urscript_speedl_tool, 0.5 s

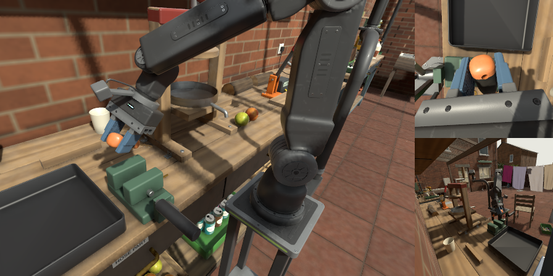R -173 268 408, -49 81 -32, -83 -32 46, 33. Camera 467, 4 51 86, 100 -8 0

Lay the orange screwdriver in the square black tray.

speedl(in_tool([0.066, 0.008, 0.112, 0.22, -0.30, -0.60]), a=5)
rq_move(252)
